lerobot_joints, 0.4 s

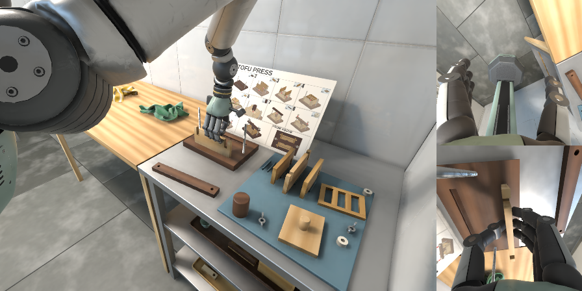R joints -31 125 -2 101 -46 28 -9, 439 -512 93, -4 11 -99, -62 78 11, 6, tips 0 -13 144, 23 11 146, 0 11 146, -23 11 146. L joints 118 8 -109 99 -71 25 -90, 485 -12 189, 0 0 -100, 0 -100 0, 126, tips 0 76 145, 23 -74 147, 0 -74 147, -23 -74 147. Torso joints 717. Base. Camera -195 -368 483, 81 -19 -55, -22 -97 0
{"right_j1.pos": -31.5, "right_j2.pos": 124.5, "right_j3.pos": -1.8, "right_j4.pos": 100.8, "right_j5.pos": -46.4, "right_j6.pos": 28.2, "right_j7.pos": -9.1, "right_grip.pos": 5, "right_thumb_x.pos": 0.0, "right_thumb_y.pos": -12.9, "right_thumb_z.pos": 144.0, "right_index_x.pos": 23.0, "right_index_y.pos": 11.0, "right_index_z.pos": 146.1, "right_middle_x.pos": 0.0, "right_middle_y.pos": 10.9, "right_middle_z.pos": 146.4, "right_ring_x.pos": -23.0, "right_ring_y.pos": 11.0, "right_ring_z.pos": 146.4, "left_j1.pos": 117.7, "left_j2.pos": 8.1, "left_j3.pos": -109.2, "left_j4.pos": 98.8, "left_j5.pos": -70.9, "left_j6.pos": 24.8, "left_j7.pos": -89.8, "left_grip.pos": 100, "left_thumb_x.pos": 0.0, "left_thumb_y.pos": 75.7, "left_thumb_z.pos": 144.9, "left_index_x.pos": 23.0, "left_index_y.pos": -74.0, "left_index_z.pos": 146.6, "left_middle_x.pos": 0.0, "left_middle_y.pos": -74.0, "left_middle_z.pos": 146.6, "left_ring_x.pos": -23.0, "left_ring_y.pos": -74.0, "left_ring_z.pos": 146.6, "t1.pos": 716.6, "forward.pos": 0.0, "left.pos": 0.0, "turn_left.pos": 0.0}

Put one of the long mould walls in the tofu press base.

{"right_j1.pos": -32.6, "right_j2.pos": 124.8, "right_j3.pos": -1.2, "right_j4.pos": 100.5, "right_j5.pos": -46.3, "right_j6.pos": 28.1, "right_j7.pos": -8.7, "right_grip.pos": 0, "right_thumb_x.pos": 0.0, "right_thumb_y.pos": 7.1, "right_thumb_z.pos": 134.0, "right_index_x.pos": 23.0, "right_index_y.pos": -0.9, "right_index_z.pos": 141.2, "right_middle_x.pos": 0.0, "right_middle_y.pos": -1.8, "right_middle_z.pos": 141.3, "right_ring_x.pos": -23.0, "right_ring_y.pos": -1.6, "right_ring_z.pos": 141.4, "left_j1.pos": 117.7, "left_j2.pos": 8.0, "left_j3.pos": -109.2, "left_j4.pos": 98.8, "left_j5.pos": -70.9, "left_j6.pos": 24.8, "left_j7.pos": -89.7, "left_grip.pos": 100, "left_thumb_x.pos": 0.0, "left_thumb_y.pos": 75.7, "left_thumb_z.pos": 144.9, "left_index_x.pos": 23.0, "left_index_y.pos": -74.0, "left_index_z.pos": 146.6, "left_middle_x.pos": 0.0, "left_middle_y.pos": -74.0, "left_middle_z.pos": 146.6, "left_ring_x.pos": -23.0, "left_ring_y.pos": -74.0, "left_ring_z.pos": 146.6, "t1.pos": 716.6, "forward.pos": -0.1, "left.pos": -0.1, "turn_left.pos": 0.0}
